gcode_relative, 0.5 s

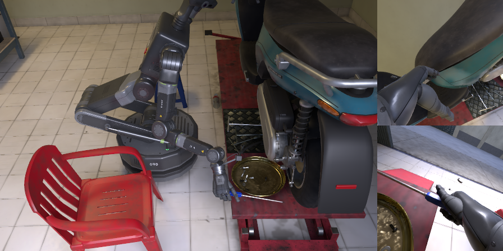R 411 -619 332, 29 -2 -96, -8 -100 0, 0, tips 64 96 79, 21 41 79, 6 37 71, -12 37 59, -24 37 54. L 504 -18 1048, 0 0 -100, -100 0 0, 96, tips 15 12 123, 21 -106 124, 4 -106 125, -13 -107 122, -28 -104 102. Camera 291 -1604 1585, -4 77 -63, 100 2 -4

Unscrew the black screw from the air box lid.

T1 M100 (index) -0.2 -1.5 -2.3
T1 M100 (middle) -0.5 -0.8 -2.0
T1 M100 (ring) 3.8 1.6 -0.9
